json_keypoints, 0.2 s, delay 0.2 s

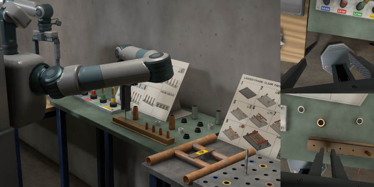R 399 -349 86, 0 0 -100, -30 -95 0, 20. L 384 119 241, 0 0 -100, 0 -100 0, 128. Base. Camera -1234 -1517 757, 80 53 -29, 55 -83 -1
{"right": {"points": [399.5, -348.8, 205.7, 405.4, -329.7, 85.7, 393.5, -367.9, 85.7]}, "left": {"points": [383.7, 119.1, 361.1, 383.6, 45.3, 241.0, 383.4, 193.3, 241.2]}, "base": [0.0, 0.0, 0.000]}

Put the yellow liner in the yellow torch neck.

{"right": {"points": [399.3, -348.5, 189.5, 405.3, -329.6, 69.5, 393.4, -367.8, 69.5]}, "left": {"points": [384.0, 119.1, 361.0, 383.9, 45.2, 240.9, 383.6, 193.2, 241.1]}}
